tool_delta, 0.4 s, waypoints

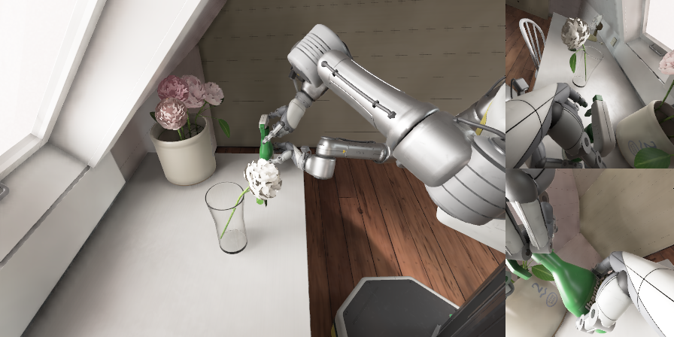R 15 649 858, -96 24 13, 13 0 99, 77, tips 12 7 134, 25 103 138, 7 98 136, -11 98 131. L 16 523 851, -77 57 29, 13 -31 94, 73, tips 9 10 133, 17 -112 134, 6 -47 80, -11 -43 71. Camera 755, -4 64 77, 100 7 0

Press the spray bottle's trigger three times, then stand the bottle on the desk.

R501500500501500500484t495526497i501497500m500489499r500495500 L501501502500500500487t501492501i499511501m500500500r500500501
